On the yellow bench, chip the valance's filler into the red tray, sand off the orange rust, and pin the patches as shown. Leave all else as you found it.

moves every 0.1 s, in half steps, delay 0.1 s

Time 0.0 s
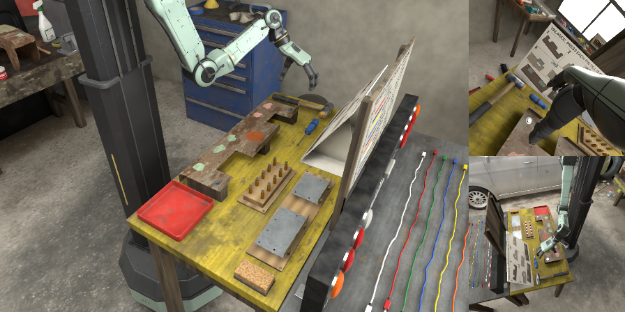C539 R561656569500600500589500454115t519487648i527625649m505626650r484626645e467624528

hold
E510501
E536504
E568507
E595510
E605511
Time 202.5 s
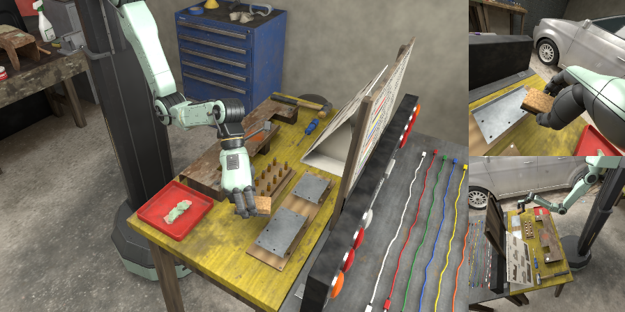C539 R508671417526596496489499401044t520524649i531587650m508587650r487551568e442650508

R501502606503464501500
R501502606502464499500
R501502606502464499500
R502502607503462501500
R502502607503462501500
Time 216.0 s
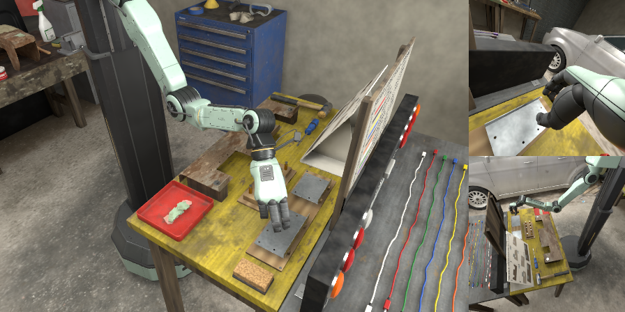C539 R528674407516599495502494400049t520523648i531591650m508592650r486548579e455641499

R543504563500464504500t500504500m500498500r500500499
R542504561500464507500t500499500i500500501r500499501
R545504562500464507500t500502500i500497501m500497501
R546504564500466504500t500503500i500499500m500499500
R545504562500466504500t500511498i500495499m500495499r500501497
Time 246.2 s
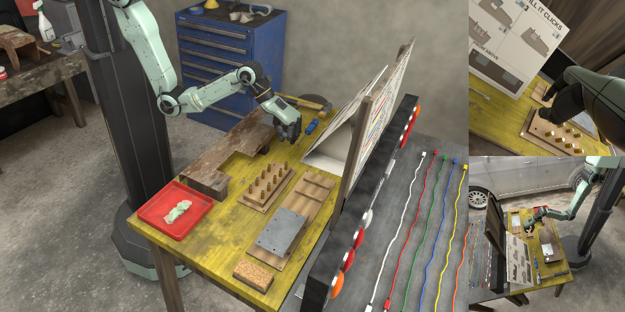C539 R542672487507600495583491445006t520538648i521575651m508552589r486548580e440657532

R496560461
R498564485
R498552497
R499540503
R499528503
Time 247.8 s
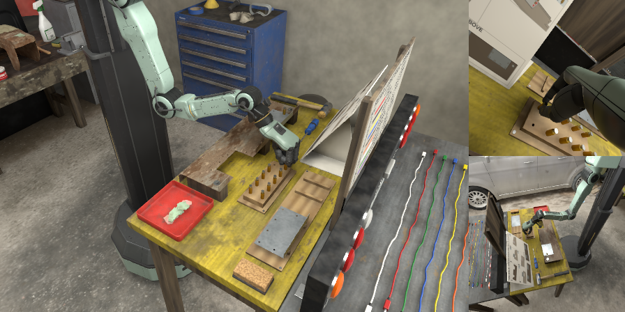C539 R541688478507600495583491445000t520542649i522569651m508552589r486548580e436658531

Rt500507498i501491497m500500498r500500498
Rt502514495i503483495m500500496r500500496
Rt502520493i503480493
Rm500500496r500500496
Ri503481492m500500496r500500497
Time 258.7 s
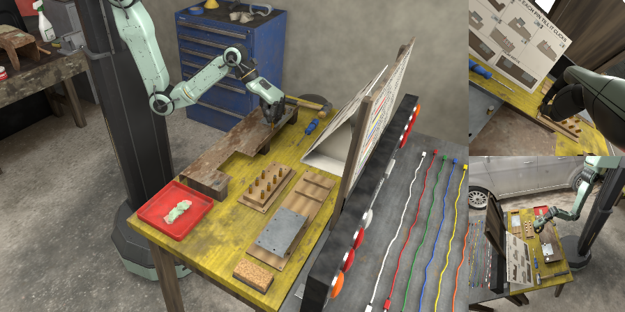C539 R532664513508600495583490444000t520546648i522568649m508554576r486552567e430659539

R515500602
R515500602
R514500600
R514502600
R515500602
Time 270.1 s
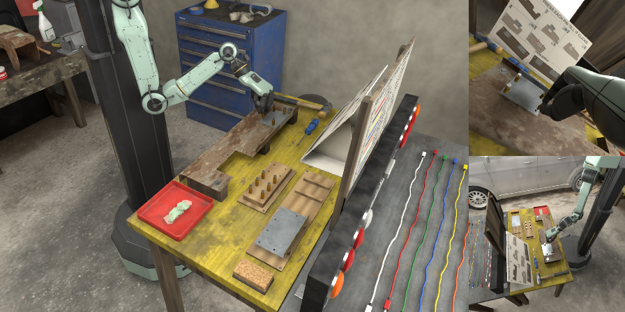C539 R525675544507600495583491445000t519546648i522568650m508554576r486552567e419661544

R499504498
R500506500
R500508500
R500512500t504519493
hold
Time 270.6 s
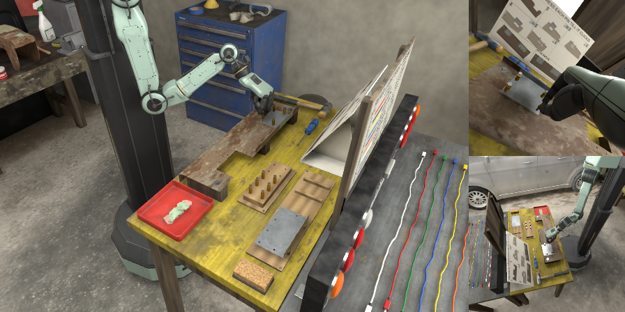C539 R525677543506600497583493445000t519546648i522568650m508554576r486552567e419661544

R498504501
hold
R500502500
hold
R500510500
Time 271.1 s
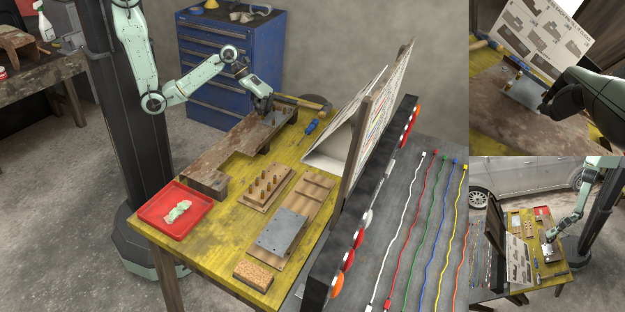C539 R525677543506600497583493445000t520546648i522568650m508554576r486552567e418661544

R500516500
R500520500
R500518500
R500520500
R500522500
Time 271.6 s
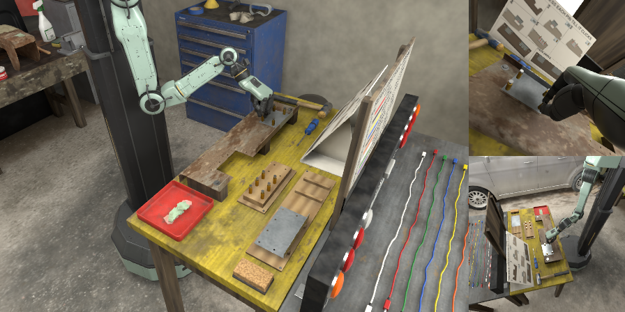C539 R525680544507600497583492445000t520546648i522568650m508554576r486552567e417661544

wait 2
R500512500t502509497i501491497
R500510500t500499500i500499500
R500508500i500501500
R500504500i500499500
R500500500i500500499
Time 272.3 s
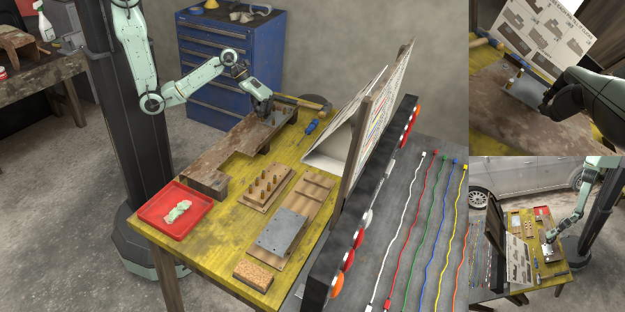C539 R525680543507600497583493445000t519545648i521570650m508554576r486552567e417661544

R500494500i500499500
R500476500t500497500i499503500
R501458495i500502500m500500501r500499501
R504454467t500493500i499505499m500500502r500499503
R508464438501500502500t500491500i499507500m500500505r500499506
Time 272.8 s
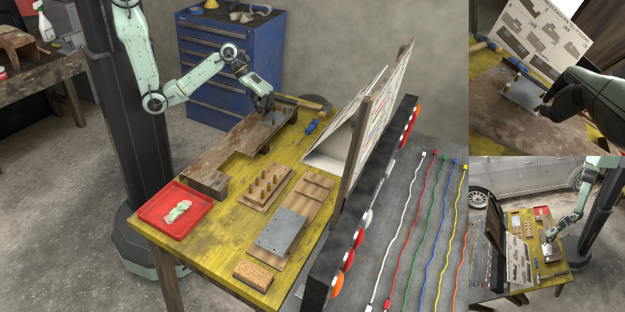C539 R525674542507600497583493445002t519542648i521572650m508554577r486551567e419661544

R510480413502500503500m500500506r500499506
R513494398t501498500i500501500m499499508r500499507
R513500394501502502500t500499500i500501500m499499506r500499506
R514500395499502503500m500500503r500499505
R514500395499500503500m500500503
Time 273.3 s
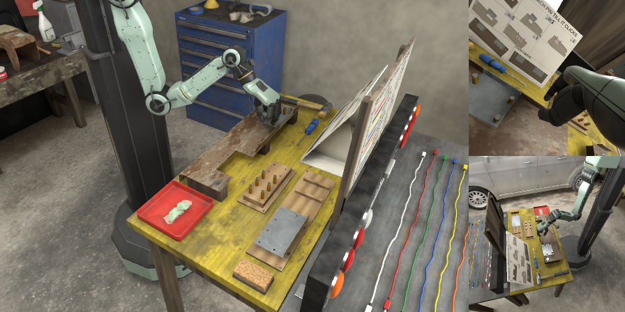C539 R528670516504600499583496445011t519535648i521578650m508552586r487549577e425660541

R514498395499500503500i500499500m500500503
R513500394499500503500t500503500i500497500
R513502394499500503500t500500501i500499500r500500501
R511502395501502502500t500502500i500498500
R509502396t500499500i500501500
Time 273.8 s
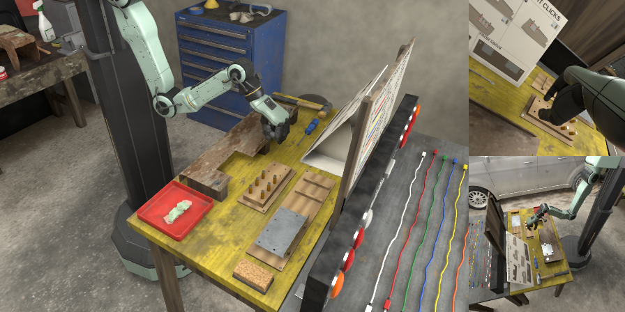C539 R532671487501600500584500445010t519535649i521577650m508552589r487549580e436658532

R506504395
R504506394
R502508395
R500510396t500499500
R502510395
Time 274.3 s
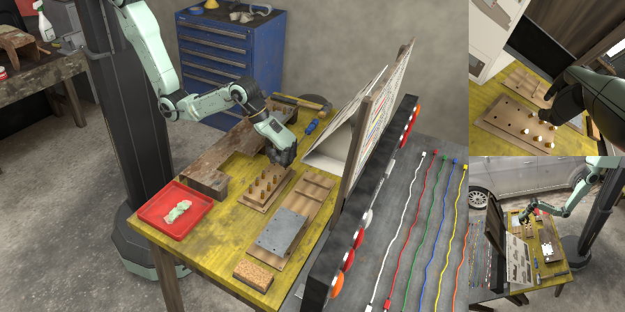C539 R533672457500600501583500445011t519535648i521578650m508553589r487549580e444653519

R502510395
R500510396
R500510396
R502510395497500499500
R504510399
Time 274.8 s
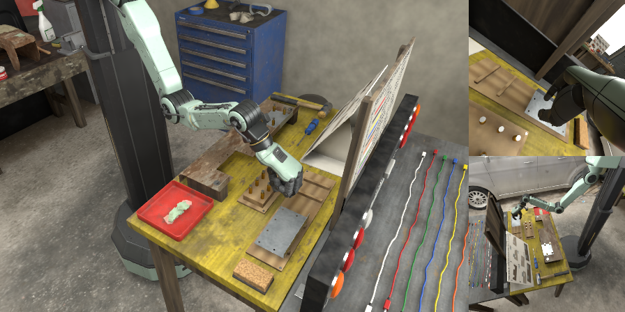C539 R533675427500600501583500445012t519534648i521578650m508553589r487549580e449645502

R515516410
R525520428
R529518454
R528516477
R519510494
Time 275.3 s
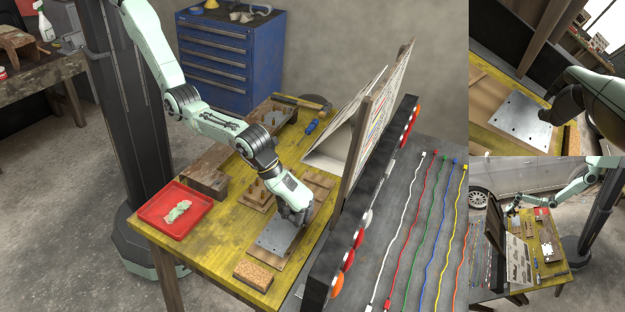C539 R537680407500600501583501445012t519534648i521578650m508553589r487549580e456632487

hold
hold
hold
hold
hold
R500502500
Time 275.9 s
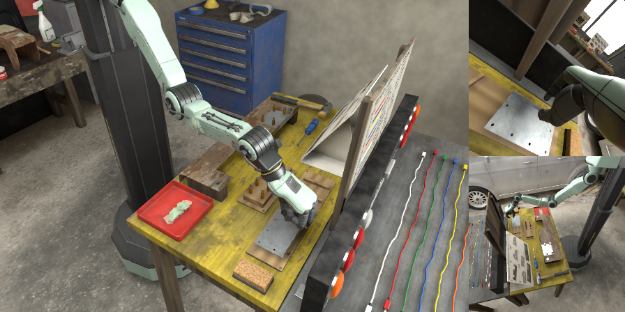C539 R539681407500600500583499445012t519534648i521578650m508553589r487549580e457631486

R500502500
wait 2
Rt500498501i500503501m500500502
Rt500489502i500515502m499501513
Rt500475503i502528503m498511537
Rt500462500i507537500m498545554
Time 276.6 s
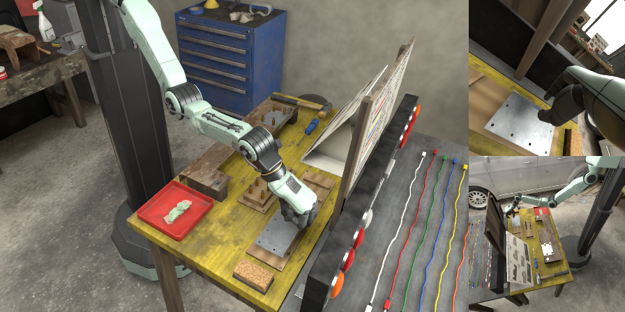C539 R539681407500600500583499445018t519531649i521583651m508552593r487549580e457631486

Rt501468498i509529497m500569544
Rt501477496i508518496m502560521
Rm503528502
Rm501510500
hold
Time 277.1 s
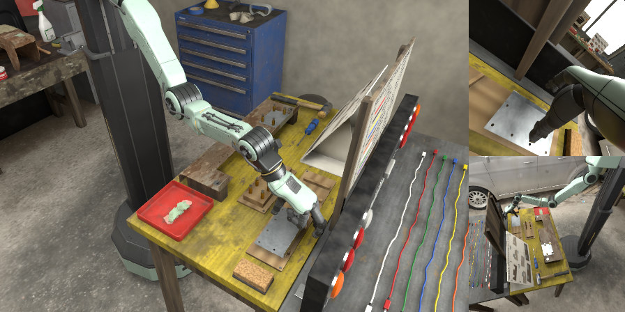C539 R539681407500600500583499445113t520488648i530621651m508622650r487549580e457631486

Rt500504501i500499499m500496500
Rt500508501i500495500m500490500
Rt500511501i500492499m500489500
Rt500511500i500495498m500490500
Rt499511500m500490500
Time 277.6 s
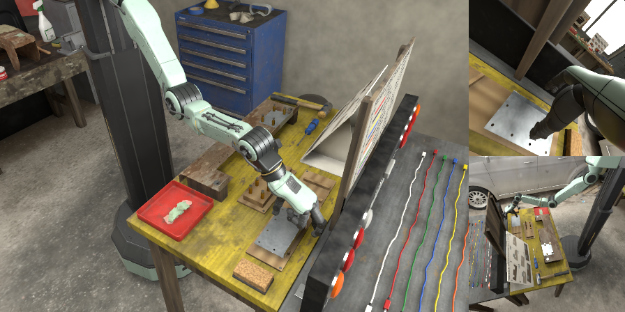C539 R539681407500600500583499445101t520495649i530614652m508616650r487549580e457631486

Rt499510500i500497499m500489500
Rt500505500i500493500m500495500
Rt500504500i500495500m500495500
Rt500504500i500495500
Ri500495500
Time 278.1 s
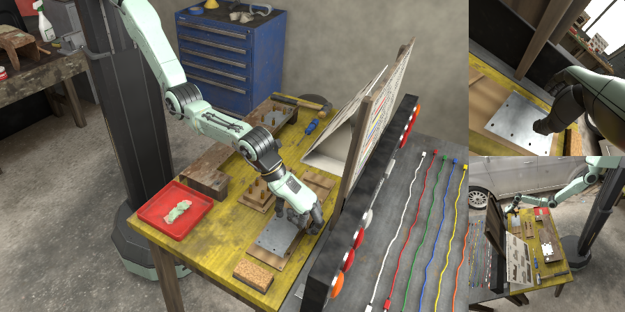C539 R539681407500600500583499445078t519507649i530606650m508603650r487549580e457631486

Rt500501500i500499500
Rt501507500i500496500m500495499r500500498
Rt500501500i500498500m500499500r500500499
Rt500505500i500496500m500497500r500500499
Rt500498500i501500500m500502500r500500501
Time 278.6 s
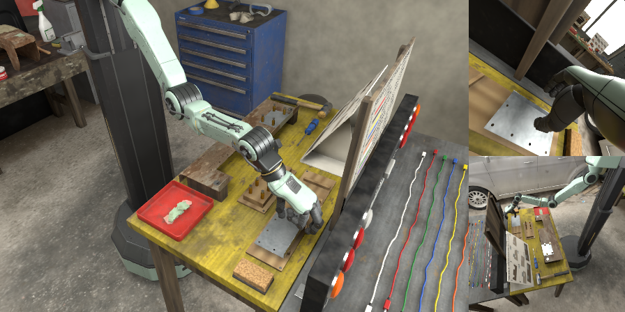C539 R539681407500600500583499445066t520514649i530601650m508598649r487549579e457631486

hold
Ri500501500
Rt500499500
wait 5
Rt500503500i500497500m500497500
Rt500507500i500493500m500493500
Rt500510500i500490500m500490500
Rt500511500i500489500m500489500
Rt500510500i500489500m500489500
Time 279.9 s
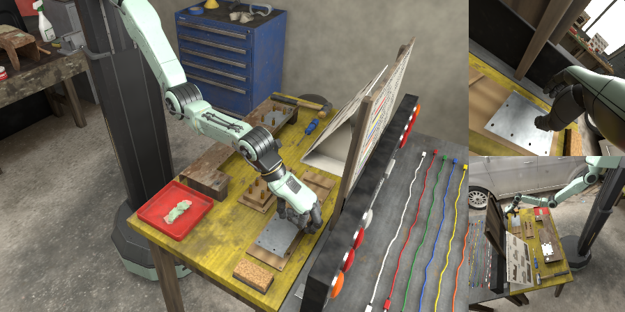C539 R539681407500600500583499445056t520518649i531594650m508594650r487549580e457631486

Rt500510500i500495500m500490500
Rt500503500i500495500m500496500
Rt500503500i500496500m500497500
Rt500501499i500498500
Rt500508498i500496499m500496499r500500498
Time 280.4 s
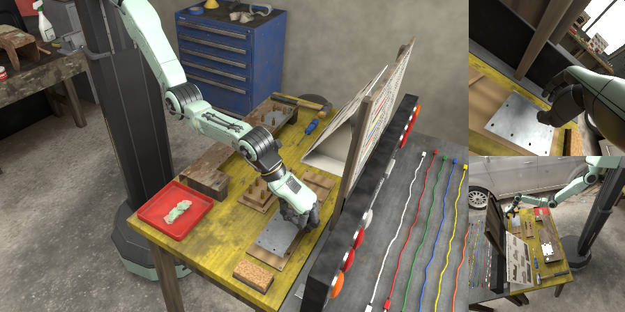C539 R539681407500600500583499445034t520529649i531582650m508582650r487549580e457631486

Rt499500500i500499500m501500500r500499500
Rt500504499i500497499m500499499r500500499
Rt500497501i500501501m500501501r500500501
Rt500499501
Rm500501501
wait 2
R503512498t500502500i500498500m500498500
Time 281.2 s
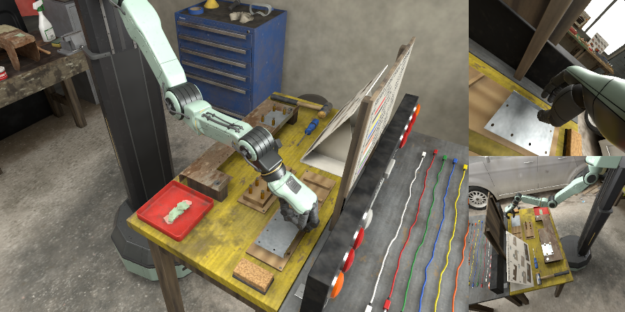C539 R539681407500600500583499445030t519531649i531581650m508581650r487548580e457631486

R507524496t500503500i500496500
R509530495t500503499i500498499m500499499
R508532493t500507499i500496499m500497499r500500499
R505530497t500502500i500498500m500499500r500500501
R502528499t500501500i500499500r500500501
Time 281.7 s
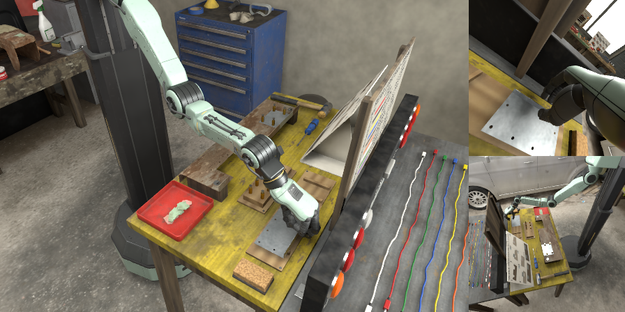C539 R541687405500600500583500445023t520535648i531577650m508578649r487548579e459629485

R500524500t501507498i500496499m500496499r500500498
R500520500t500501500i500499500m500498500r500500499
R500512500t500503500i500498500m500499500
Rt499496501i500501501r500500501
Ri500501500r500500501
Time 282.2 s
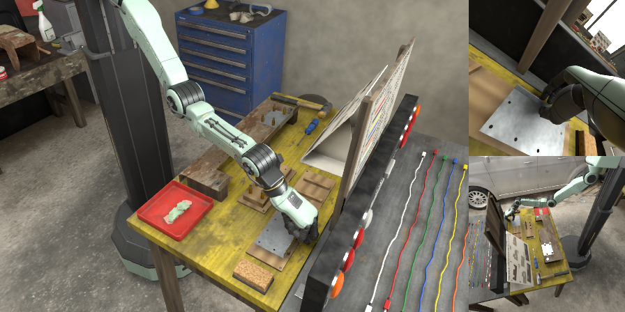C539 R541693405500600500583500445016t520539648i531574650m508575649r487548579e459628485

Rt500500501i500499500m500499500
Rt500504500i500495500m500496500
Rt500505500
Rt500506500i500495500m500496500
Ri500494500m500496500
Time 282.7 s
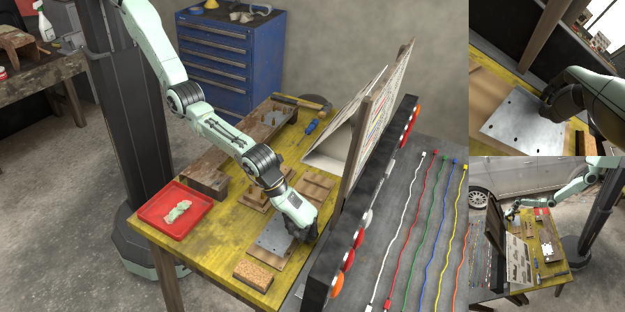C539 R541693405500600500583499445011t520541649i531571650m508573649r487548580e459629485

Rt500504500i500494500m500496500
Rt500505500i500494500m500496501
Rt500505500i500497500m500496501
Rt500504500i500499499m500495500
Rt500505498i499495498m500498498
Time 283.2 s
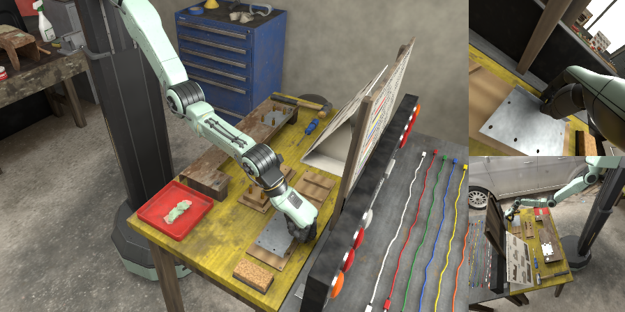C539 R541693405501600500583499445000t520547649i531565651m508567650r487548580e459629485

Rt501514494i498490496m500494496r500500497
Rt502523490i497486495m499490494r500500496
Rt503526489i496485494m499489495
Rm499490495r500500497
Rr500500497
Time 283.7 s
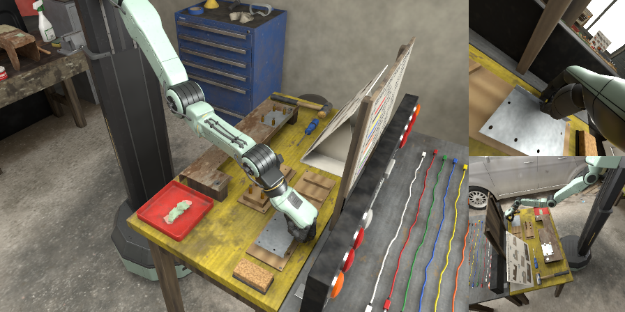C539 R541693405500600500583499445000t520549648i531563650m508564649r487548576e459629485

R500496500r500500497
R500486500r500501497
R498470501501500502500r500501497
R493452504503500505500
R487436510505500509500m499491495r500501497
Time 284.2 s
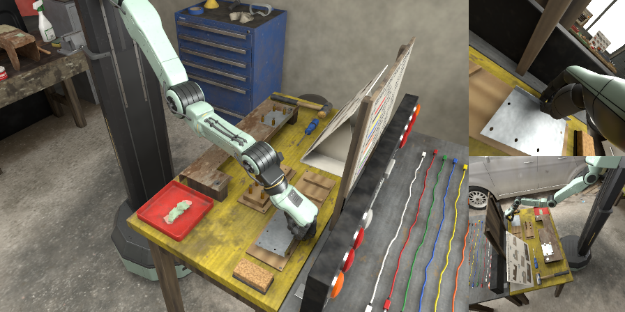C539 R541690405500600500583500445000t519548648i531563650m508564649r487549571e459629485

R481420515507500512500
R475412524510500513500
R465426543509500511500r500502498
R458448563506500510500
R456472580
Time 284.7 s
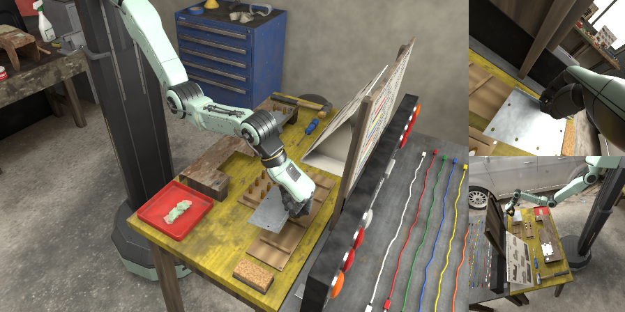C539 R534671412492599505583510445000t519548648i531563650m508564649r487551568e458630486

R456490588
R453500591
R453500591
R455500590
R456500592
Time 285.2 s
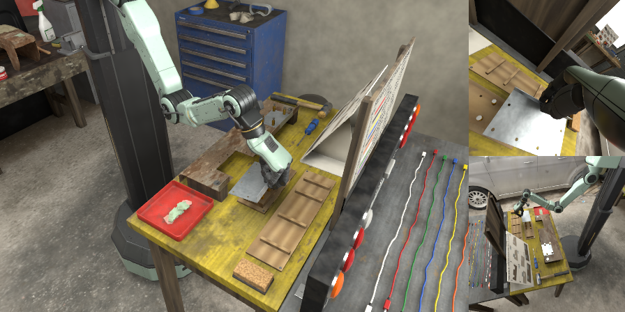C539 R522667436490599506582512445000t519548648i531563650m508564649r487552567e449645502

R456500592
R455500590
R453500591
R455502590
R461508577
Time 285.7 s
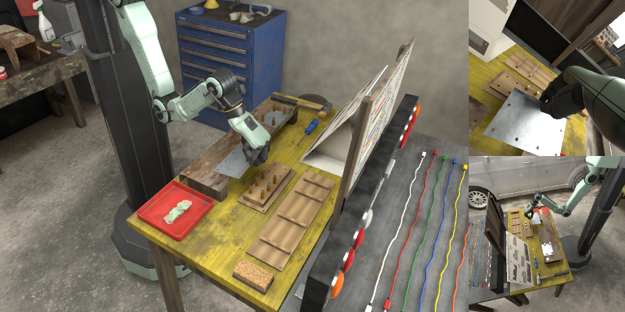C539 R509667461490599506582512445000t519548648i531563650m508564649r487552567e436655519

R469518562
R483526535
R495528512t504527488m499492496
R500518500
R500506500503500501500
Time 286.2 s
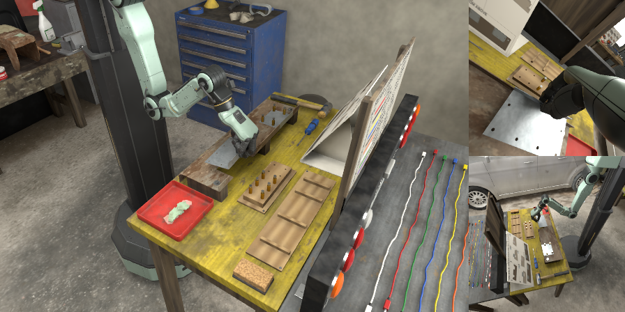C539 R502673475489599507582513445000t519548648i531563650m508564649r487552567e427659530

hold
R500498500501500502500
hold
R500498500
hold
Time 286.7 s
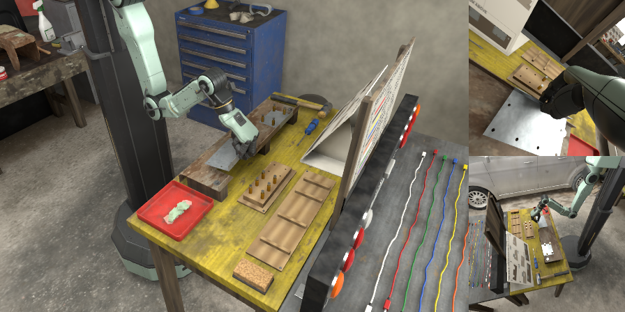C539 R502673474488599508582514445000t519548648i531563650m507565649r487552567e427659530

hold
R500500500502502503500
R502504499506506506500
R503510498506510506500
R501514497504510507500
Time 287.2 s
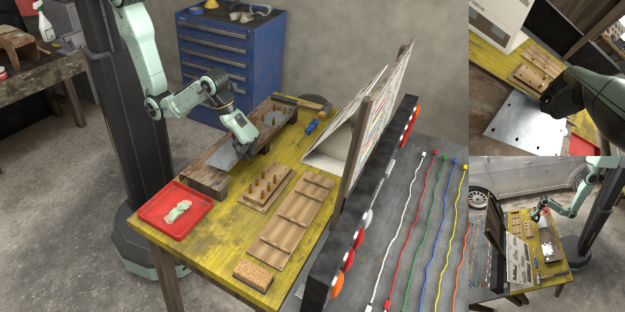C539 R502674474486598511580517443000t519548648i531563650m507565649r487552567e428659529

R499520498503506505500
R502524499
R500524500
R500520500
R500512500
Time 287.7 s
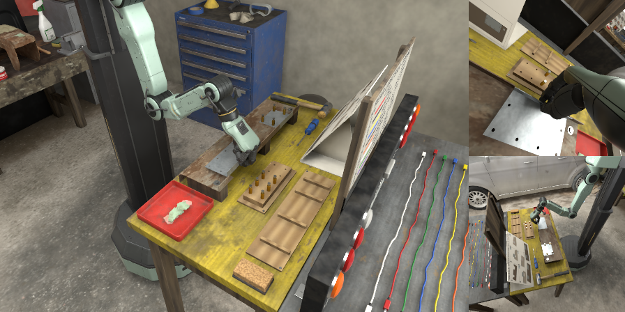C539 R503681474484598513577521440000t519548648i531563650m507565649r487552567e428659530

hold
hold
hold
hold
Ri497486494m500492497
hold
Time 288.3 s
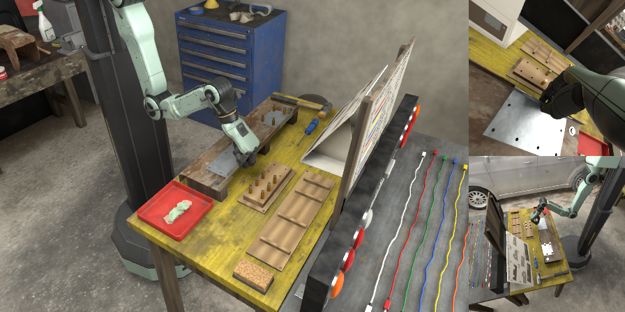C539 R503682474484598513577520440000t519548648i531563650m507565649r487552567e427659530

hold
R502498499
R503498498501500502500
R509498495
R514500492
